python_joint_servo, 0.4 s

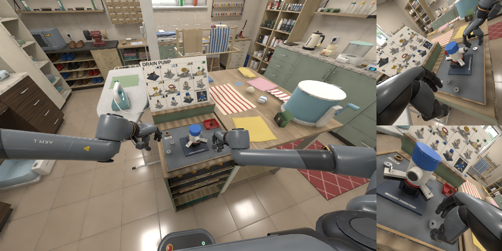R joints 42 79 -77 127 20 -53 85, 508 -209 56, 0 1 -100, 100 2 0, 37, tips 17 20 124, 26 74 125, 6 74 125, -13 40 67. L joints 108 79 -129 137 37 -30 76, 484 111 162, 0 0 -100, -83 55 0, 42, tips 17 -17 123, 26 -76 124, 6 -76 124, -13 -40 67. Torso joints 703. Base. Head -6 46. Camera 130 -9 619, 70 -8 -71, -11 -99 0
right.servo_j([0.735, 1.374, -1.340, 2.224, 0.358, -0.933, 1.481])
right.gripper.move(0.037)
right.move_thumb(0.017, 0.020, 0.124)
right.move_index(0.026, 0.074, 0.125)
right.move_middle(0.006, 0.074, 0.125)
right.move_ring(-0.013, 0.040, 0.067)
left.servo_j([1.891, 1.373, -2.257, 2.386, 0.637, -0.519, 1.329])
left.gripper.move(0.042)
left.move_thumb(0.017, -0.017, 0.123)
left.move_index(0.026, -0.076, 0.124)
left.move_middle(0.006, -0.076, 0.124)
left.move_ring(-0.013, -0.040, 0.067)
torso.move(0.703)
base.move(0.000, 0.000, 0.000)
head.move(-0.111, 0.794)

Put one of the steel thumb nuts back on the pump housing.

right.servo_j([0.693, 1.324, -1.351, 2.161, 0.291, -0.908, 1.499])
right.gripper.move(0.036)
right.move_middle(0.006, 0.073, 0.125)
left.servo_j([1.891, 1.374, -2.257, 2.387, 0.637, -0.519, 1.329])
left.move_middle(0.006, -0.076, 0.125)
left.move_ring(-0.013, -0.040, 0.066)
head.move(-0.113, 0.794)
